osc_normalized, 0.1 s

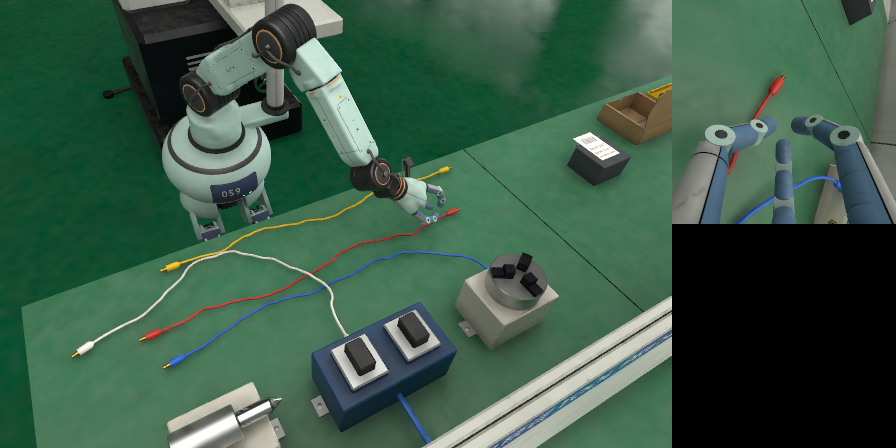R 480 409 74, 16 75 -64, 91 14 39, 19, tips 0 -17 147, 15 9 147, -15 9 147. Base. Camera 1093 -252 951, -58 34 -74, 48 88 3

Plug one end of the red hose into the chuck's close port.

[-0.017, 0.051, -0.045, -0.003, -0.003, 0.073, 0.73, 0.000, 0.000, 0.000, 0.000, 0.000, 0.000, 0.000, 0.000, 0.000, 0.000, 0.000, 0.000]
